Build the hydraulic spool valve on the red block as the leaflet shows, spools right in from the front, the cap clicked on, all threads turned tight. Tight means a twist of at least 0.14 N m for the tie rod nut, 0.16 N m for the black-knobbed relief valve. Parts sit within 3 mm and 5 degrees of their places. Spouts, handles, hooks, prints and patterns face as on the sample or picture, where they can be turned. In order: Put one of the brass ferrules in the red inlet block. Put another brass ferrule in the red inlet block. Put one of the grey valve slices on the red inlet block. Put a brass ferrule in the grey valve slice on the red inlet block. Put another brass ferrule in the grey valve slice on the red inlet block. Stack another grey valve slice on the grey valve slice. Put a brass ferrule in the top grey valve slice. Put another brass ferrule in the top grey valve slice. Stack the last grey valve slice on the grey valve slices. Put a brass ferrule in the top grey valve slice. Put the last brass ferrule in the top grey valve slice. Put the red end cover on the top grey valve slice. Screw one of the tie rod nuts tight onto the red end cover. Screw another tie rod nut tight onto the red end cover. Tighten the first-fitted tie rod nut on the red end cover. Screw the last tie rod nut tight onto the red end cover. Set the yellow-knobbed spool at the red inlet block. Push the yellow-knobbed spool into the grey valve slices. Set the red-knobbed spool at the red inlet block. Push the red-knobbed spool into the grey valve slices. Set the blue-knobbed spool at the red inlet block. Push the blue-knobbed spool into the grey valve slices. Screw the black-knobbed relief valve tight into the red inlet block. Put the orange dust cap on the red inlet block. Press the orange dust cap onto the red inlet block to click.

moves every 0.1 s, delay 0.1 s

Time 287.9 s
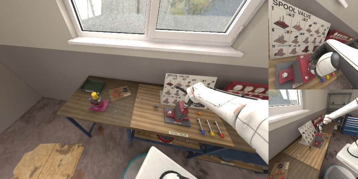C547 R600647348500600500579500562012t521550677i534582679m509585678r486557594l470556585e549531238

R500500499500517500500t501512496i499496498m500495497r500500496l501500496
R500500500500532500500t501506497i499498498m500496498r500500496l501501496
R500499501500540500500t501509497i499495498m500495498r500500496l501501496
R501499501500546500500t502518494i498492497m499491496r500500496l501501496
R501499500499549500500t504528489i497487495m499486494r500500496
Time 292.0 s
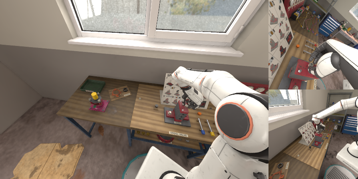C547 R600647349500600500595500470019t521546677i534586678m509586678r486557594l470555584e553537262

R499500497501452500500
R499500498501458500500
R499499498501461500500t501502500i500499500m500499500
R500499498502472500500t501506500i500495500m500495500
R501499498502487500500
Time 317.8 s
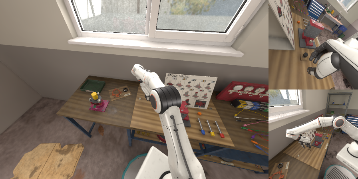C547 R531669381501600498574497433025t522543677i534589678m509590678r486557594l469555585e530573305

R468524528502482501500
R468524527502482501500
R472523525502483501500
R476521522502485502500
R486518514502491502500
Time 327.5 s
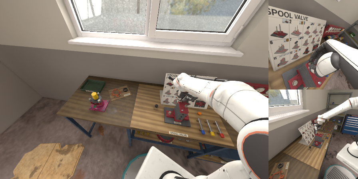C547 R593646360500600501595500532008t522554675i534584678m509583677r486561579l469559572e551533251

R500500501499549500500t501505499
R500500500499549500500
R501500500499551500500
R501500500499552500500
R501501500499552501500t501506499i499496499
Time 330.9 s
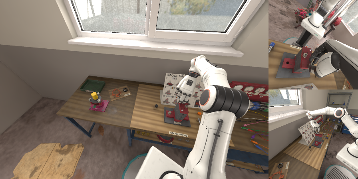C547 R595646360499600501451501413015t521551676i533587679m509587677r487561579l468559572e572563295

R498498499499449499500
R498497499499447499500
R498497499499447499500m499499500
R498497499499447499500
R498498498500446499500m499499500
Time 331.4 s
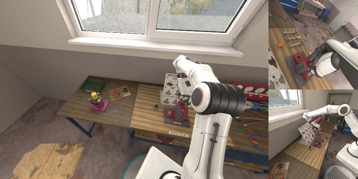C547 R594646360499600500544501410015t522550676i533586679m510585677r486561579l468559572e558554290

R498499498500447499500m500498500
R498499497501448499500
R498499498501448499500t500501499
R498499497501449500500
R498500497501450500500
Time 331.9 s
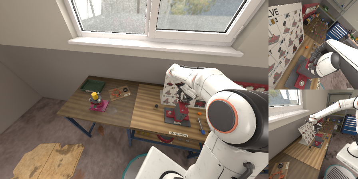C547 R594646360500600499599500488014t522550676i533586679m509583677r486561579l468559572e551538266

R498500497501451500500
R499500497502461500500t499498501i501494500m500497501r500496514l502496513
R500500498502480500500t500509498i500492498m500496499r500496513l502496511
Rt502523492i498487495m499490496r500499506l501499506
Rt504535485i496483492m499485492r500500496l501501497
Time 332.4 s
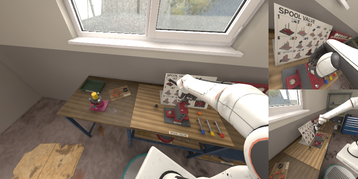C546 R593646360501600499582500558011t522550676i534582679m509582678r486557590l470555582e551533248

R499499500501510500500t503529488i497487494m499487493r500500496
R500499500501528500500t503523491i498489496m499488494r500501496l501501497
R501499501501542500500t503526490i498487495m499487494r500501496l501501497
R502499501500549500500t504530487i497485494m500486493r500501496l500501497
R502499501500551500500t504531486i497484494m500486493r499501496l500501497
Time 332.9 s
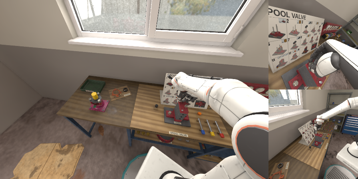C547 R593646360500600500597500525005t522554675i534580677m508580676r486558585l470557577e551534256

R502499501500552500500t504531487i497485495m500487494r499501496l500501497
R503499501500553500500t503530487i497486494m499488494l500501497
R504500500500554501500t503528488i496487494r500502498l500501498
R504500499500553501500t503525490i496488495m499489495
R504500499500553501500t503523491i497490496m500491495r500502499
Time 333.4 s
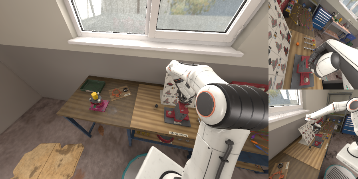C547 R594646360500600500575500434004t521554675i534579677m508579676r486559580l469559573e554547281

R504500498500553500500m500491496
R504500497500553500500
R504500497500553501500
R504501497501552501500
R504501497501551501500
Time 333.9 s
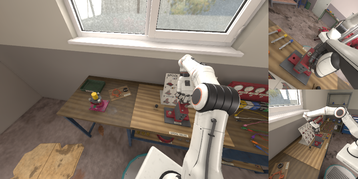C547 R594646360500600500486500401004t521554675i533580677m507579676r486561580l469559572e566562296

R504500496501549501500
R504500496501545501500
R503500497501533500500t501511496i499495498m500495498
R503500497501516500500t500499500i500501500m500499500
Rm500501500
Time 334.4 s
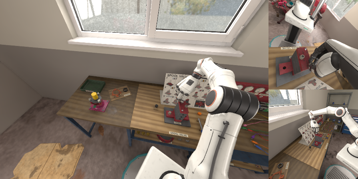C547 R595646360500600499418500443004t521555675i534580677m507580676r486561580l469559572e576562292

Rt501498500i500501500m500501500
Rt501498500i500501500m500502500
Ri500501500
Rt500499500
R502500498500499500500
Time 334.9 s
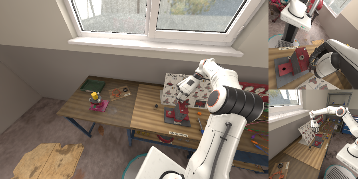C547 R595646360500600500415500447010t521551675i534583677m507583676r486561580l469559572e577561291

R501499498500488500500
R501499498500470500500i499500499
R500499499500459500500
R499498499499454499500m501499499
R499498499499451499500
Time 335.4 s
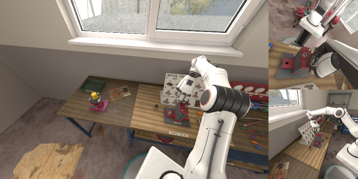C547 R595646360499600501448501415011t521551675i533583676m507584677r486561580l469559572e573563295

R499498499499447499500i501500501m501498499
R499498499499445499500
R499497499499445499500t500499501i500503501m501501501r500496514l501496512
R498497499499445499500t500505499i499500499m501500500r500497510l501497509
R498498498500445499500t501508498i499499499m500498499r500499503l501499503
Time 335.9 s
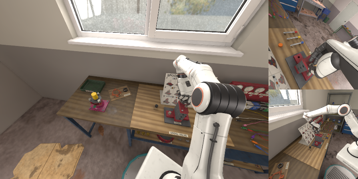C547 R594646360498600500544501410013t522550675i534585677m508584677r486558587l469556579e560555291

R498498498500445499500t501505499i500499500m500499500
R498499498500446499500t499500500l501501497
R498500497500447499500r500501497l500501497
R498500496501449499500t499500500r500501497
R499501496501451500500t499499500i500501500m500501500
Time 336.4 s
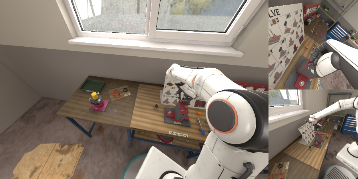C547 R594646361500600499599500490010t523552675i533584677m509583677r486559585l469558577e551539269

R499501497501454500500t499499501r499500500l501500500
R499501497501457500500t499498501i500502501m500501501r499500502l501499502
R499500497501461500500r500499503l501499503
R500499498502473500500t499499500r500499504l501499503
R500498499502488501500t499497500m500501500l500499502
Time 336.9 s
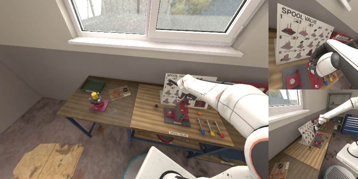C547 R593646360501600498577500564014t522550676i533586678m509585678r486558586l470557578e551533248

Rm500502500r500500503l500499502
Rr500500503l500500502
R501500498501501500500r500500503l501500502
R501500498501509500500r500500503l501500502
R500500499500521500500r500500503l500500503
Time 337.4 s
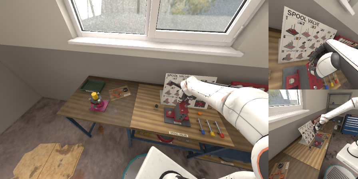C547 R593646360500600500575500567018t521547676i533586678m509587678r486558591l470556582e551532246

R499499500500528500500
R500499500500529500500r500499502l500500502
R500499500500521499500
R500500500499509499500
R500500499499502500500l501500500
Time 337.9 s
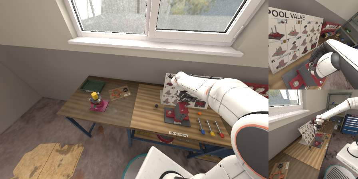C547 R593646360500600500595500530018t521547676i533586678m509587678r486557594l469556585e551534253

Ri500499500
Rt500503501i500495500
hold
R501500499t500504500i500496500
Rt500506498i500496499m500496499r500500499
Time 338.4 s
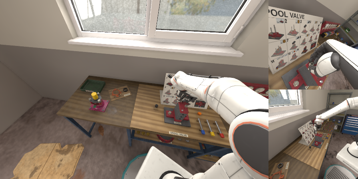C547 R593647360500600500596500530014t521549677i533582678m509587678r486557594l470556585e551534255

Rt501517495i499491497m500490497r500501496l500500497
R500499498t502524491i498488495m499487495r500500496l501500496
Rt502520493i498490496m500491496r500500496
R500498499500501500500i498491497r500500496l501501496
R501498499500515500500t501517494i498492497m500492497r500500496
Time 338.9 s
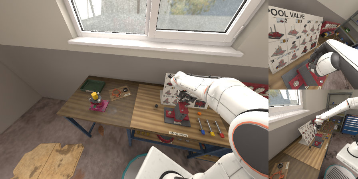C547 R593647360500600499596500529006t522554676i534579677m509583677r486557590l470556581e551534255

R502498500501534500500i498491497r500501496l501501497
R502499500500546500500t501516495i498492497r500501496l500501497
R502499500500551500500t502517494r500501496l500501497
R503499499500553500500
R503499499500554500500m500493497r499501497l500501497
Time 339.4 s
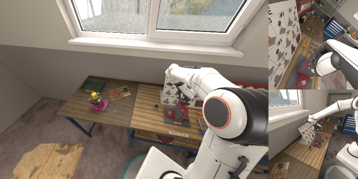C547 R593647360500600500591500459006t521553676i534579677m508583677r486558583l470558575e552541271

R503499498500555501500t502515495i498493498m500494497r499501497
R504499498500555501500i498494498r499502498l500501498
R504500498500555501500t502514495r500502499l500501499
R503500497500555501500t502514496i498495498m500495498r500502499
R503500497500554501500t502513496
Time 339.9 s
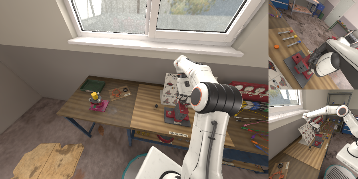C547 R594647360501600500512500401006t521553676i534578678m508583677r486560580l469559573e561557293

R503500497501552501500t502514496
R503500497501549501500
R503500497501547501500
R503500497501544501500t503511496i499495498
R502499497501531501500t501505499i500498499m500497499
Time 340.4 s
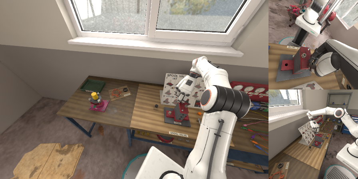C547 R595647360500600499428500431006t520554676i533579678m508584678r486561580l469560572e574564295

R502499497502513501500t500499500i500499500m500499500
Rt500498500i500501500m500501500
R501500498501500500500t500498500i499501500m500501500
Rt500498500i499502500m500502500
Rt500497500i500503500m500503500
Ri500503500
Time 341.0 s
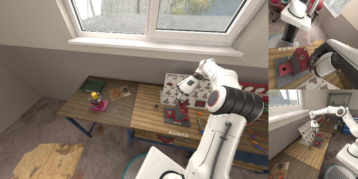C547 R595647360500600500416500446011t520551676i533581678m508586678r486561580l469560572e577561291

Rm500502499
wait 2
Ri500499500m500499500
R500498499500499500500
R500498499500486500500
R499498499500469500500
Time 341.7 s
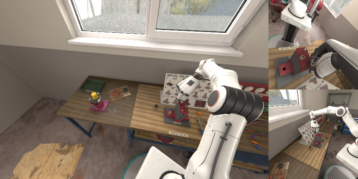C547 R595647360500600500416500446016t520549676i533583678m508588677r486561580l469560572e577561291

R498498499500458500500m500499500
R498498500499454499500
R498498500499451499500t501499500i500502500m500499500r501497504l499500503
R498499499499447499500m501498500r501497509l500497507
R498498498499446499500t501499500i500502500r500497509l501495506
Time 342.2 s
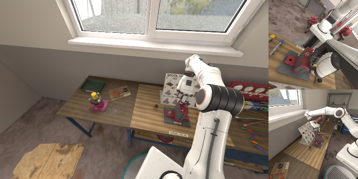C547 R595646360499600501476501403016t520548676i533583678m508587678r486560581l468560573e568562296

R498497498499445499500r499499504l502498506
R499496499499445499500i500501500r499500503l501501504
R498497499499444499500r500500503l500501504
R498498498500444498500r500500503
R498499498501446499500r500500503
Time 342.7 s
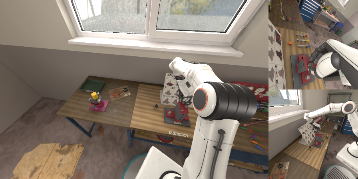C547 R594646360498600499570501429017t521548676i533586678m509586678r486557590l469557582e555548283

R498499498501447499500l501499501
R498499498500449499500
R498500497500452500500
R499500497501454500500
R499499497502458500500
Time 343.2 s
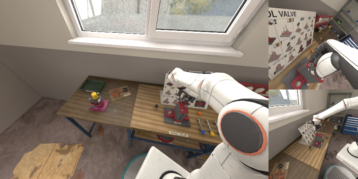C547 R593646360500600498598501519017t521548676i533586678m509586678r486557593l470556584e551535258

R499499497502461500500
R500499497501474500500
hold
hold
R500499499501500500500m499500500
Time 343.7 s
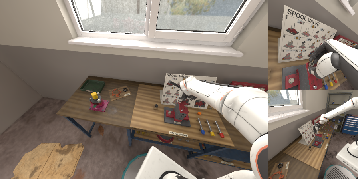C547 R593647360501600499574500568017t521548676i533586678m509586678r486557593l470556584e551532246

hold
Ri500499500
R500500500t501503500i500496500
Rm501500500
R500500499i500496500
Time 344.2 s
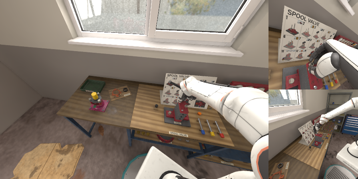C547 R593647360501600499574500568015t521549676i533584678m508586678r486557593l470556584e551532246

R500500499500502501500t500503501
R500500499500515501500t500504499i500498499m500497499
R500500499500531500500t502516495i499492497m499491497r500501497l500500497
R500499500500541499500t503527489i497487495m499485494r500500496l501500496
R501499501500546499500t504530487i497484494m499485493r500500496l501501496
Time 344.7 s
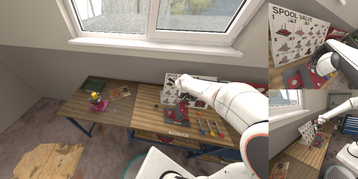C547 R593647360499600500591501542007t521554676i534580677m509584677r486557592l470556583e551533250

R502499501500548499500t504530487i496483494m499484493r500500496l501501496
R502499500500550500500i497484494r500500496
R503499500499552500500t503528489i497486495m500486494r500501496l500501497
R503499499499553501500t503525490i497488495m500487494r500501496l500501497
R504499499500555501500t502522492i497490496m500489495r500501496l500501497
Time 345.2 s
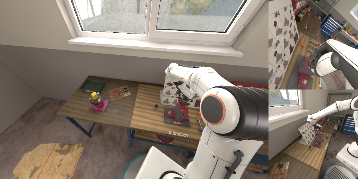C547 R593647360501600500588500452005t521554675i534578677m508583677r486558585l470557577e552542274

R504499498500555501500t502519493i497491496m500491495r499501496l500501497
R503500497500555500500t502516494i498493497m500492496l500501497
R503500497500556500500t502515495m500493497r499502498l500501498
R503500497501556501500m500494497r500502498
R503500497501553501500t502519493i498492497m500493496
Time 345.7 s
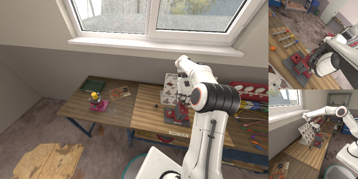C547 R594647360501600500503500400006t521553676i534578677m508583677r486559580l469559573e562559294

R503500497501551501500t502520493m500492496r500502499
R503500497501548501500t503522492i498490497m500490496
R503500497501546501500t503524491i497489496m500488495
R502500497501539501500t502516495i498493498m500492497
R502500497501522501500t501503499i499499499m500498499r500499500
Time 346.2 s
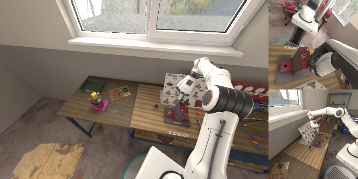C547 R595647360500600499423499436005t520554675i534578677m508583677r486561580l469559572e575563294

Rt500499500i500501500m500501500
Rt501498500i500502500m500501500
R501499499501500499500t501498500i500502500m500502500
Rt501498500
Ri500501500
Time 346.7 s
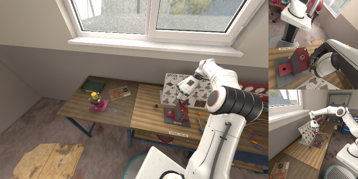C547 R595647360500600500416500446011t521551676i534581677m508586677r486560580l469559572e577561291

R500500498m500501499
Ri500501499
R500499498
R500497499500494500500
R500497499500478500500m500499500
R499498500500463500500
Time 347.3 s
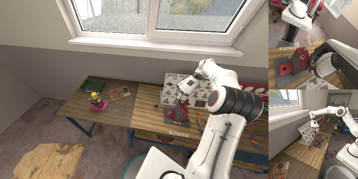C547 R595647360500600500418500443013t521550676i534582676m508588677r486560580l469559572e576561292

R498499500500455500500i500499501
R498499500499452500500
R498498499499449499500m500499500
R498498499499447498500t500499500i500502500r500499502l500499502
R498497498499445498500m500498501
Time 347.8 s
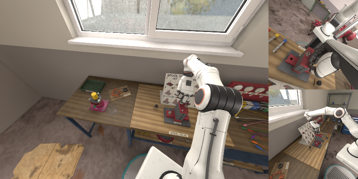C547 R595646360499600501485501401013t521550676i534582678m508586677r486560580l469559572e567562296

R498497499499445499500r500499502l500499502
R498497499499445499500t500498500i500502500m501499500r501497504l500500504
R498498498499444499500t501498501m501501500r500496505l500500505
R498498498500445499500i500502501r499499508l501500505
R498499498501446499500
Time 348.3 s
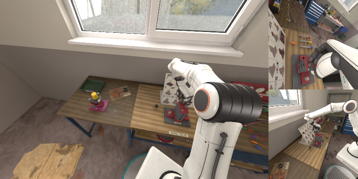C547 R594646360499600499577500437016t521548676i534585677m509585677r487556585l468558578e554546281

R498499498501449499500r500501505l500500502
R498499497501451500500r500500503l500500502
R498500497501453500500r500500503l500499502
R499500497501456500500
R499499497501459500500l501499501
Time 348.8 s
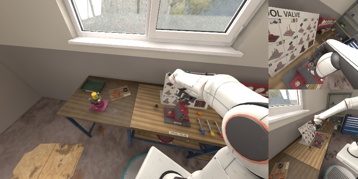C547 R593647360500600498596501527017t521547677i534586678m509586677r486557593l469558582e551535256

R500499498502467500500t500504500i500494500m500496501l501498502
R500500498502482500500t500505500m500501501
R500500499t500501500i499498500m500499500
Rt501509497i498496498m500496497r500501498l501500498
R500499499501508501500t501514495i498494497m499492496r500500496l501501496
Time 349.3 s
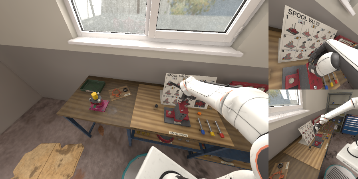C547 R593647360501600499573500568011t522551677i534581679m509586678r486557594l469555584e551532246

R500499499501524501500t501512496i499495498r500500496
R500499500500536500500t502518494i499492497m499490496r500500496l501501496
R501499501500544499500t503526489i498487494m500487494r500500496l501501497
R501499501500548499500t503530487i497485493m500485493r500500496l501501497
R502498500500550500500t503531486r500501496l500501497
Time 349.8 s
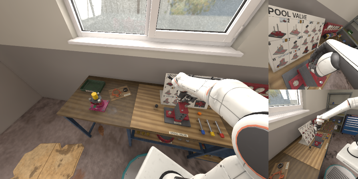C547 R593647360500600500597500526006t522554675i534580677m508583677r486557588l470557579e551534256

R502498500499552500500r500501496l500501497
R503498500499552501500t503530487i497486495r500501496l500501497
R504499499500554501500t503529488i497487495r500501496l500501497
R504499498500555500500t503527488m499486493
R504499498500556500500t502526489i497489495m499487494r499502498l500501498
